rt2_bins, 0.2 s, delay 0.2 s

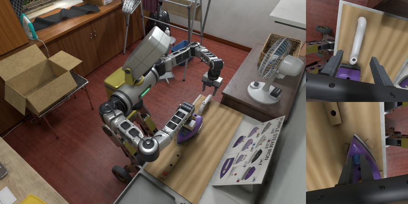R 368 2 97, 0 0 -100, -100 -1 0, 14. L 372 320 171, 0 0 -100, 100 -2 0, 60. Base. Camera 602 -630 1065, -39 56 -74, 82 57 0

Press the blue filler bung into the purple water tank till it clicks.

0 128 128 129 128 128 128 167 128 128 115 128 128 128 116 128 128 128
